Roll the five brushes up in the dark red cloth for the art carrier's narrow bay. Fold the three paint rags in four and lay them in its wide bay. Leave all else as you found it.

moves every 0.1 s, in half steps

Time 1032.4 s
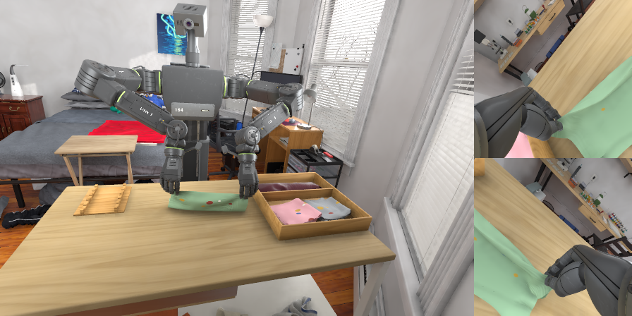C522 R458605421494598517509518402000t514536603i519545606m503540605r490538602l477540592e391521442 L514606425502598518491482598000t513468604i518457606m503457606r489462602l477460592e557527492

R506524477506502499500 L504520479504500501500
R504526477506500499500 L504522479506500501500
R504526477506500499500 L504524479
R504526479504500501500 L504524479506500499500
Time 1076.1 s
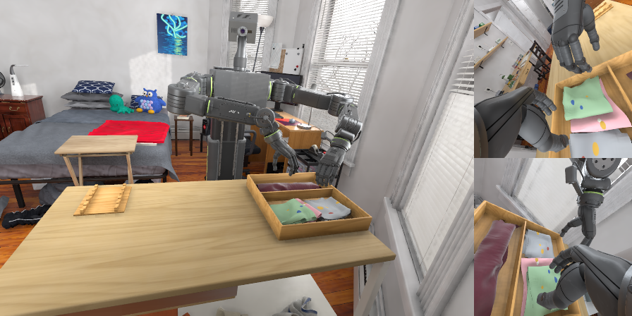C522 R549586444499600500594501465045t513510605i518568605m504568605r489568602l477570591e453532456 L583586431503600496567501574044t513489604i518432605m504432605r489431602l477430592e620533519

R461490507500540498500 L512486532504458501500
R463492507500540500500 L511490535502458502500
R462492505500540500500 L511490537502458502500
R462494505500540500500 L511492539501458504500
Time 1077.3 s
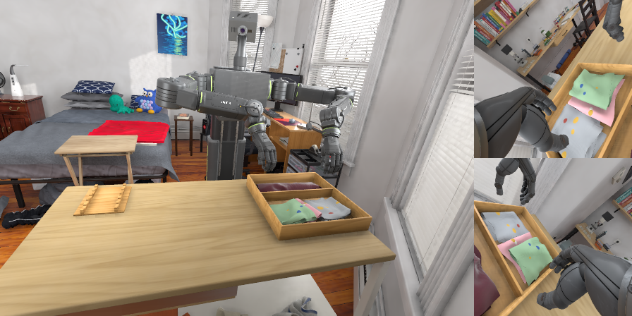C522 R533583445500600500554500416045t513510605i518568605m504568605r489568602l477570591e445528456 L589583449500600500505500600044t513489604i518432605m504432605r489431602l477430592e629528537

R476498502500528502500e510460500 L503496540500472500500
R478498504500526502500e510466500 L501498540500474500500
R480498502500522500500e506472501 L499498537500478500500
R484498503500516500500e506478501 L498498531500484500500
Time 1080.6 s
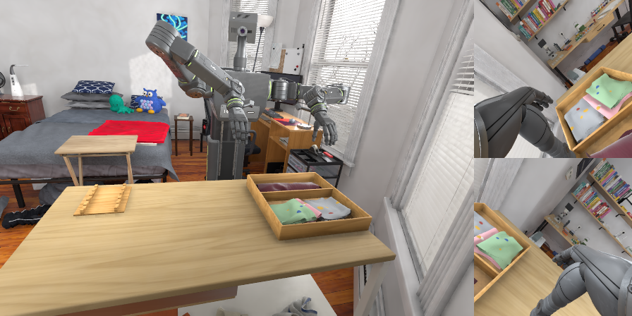C522 R509564454504599484526483405081t513491604i518587605m504588605r489589602l477587586e437487469 L589564471504599484475517595080t513510603i518412605m503412605r489412602l477413586e632525558

hold
hold
hold
hold
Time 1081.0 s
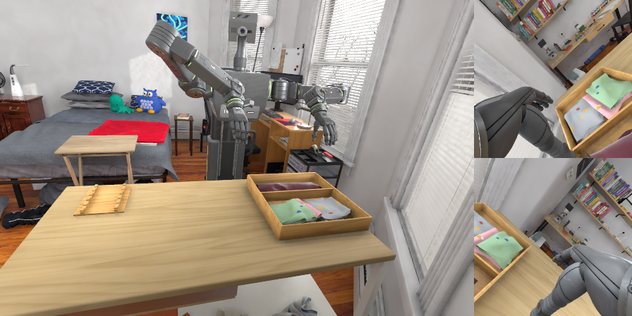C522 R509564454504599484526483405081t513491604i518587605m504588605r489589602l477587586e437487469 L589564472504599484475517595080t513510603i518412605m503412605r489412602l477413586e632525558

done
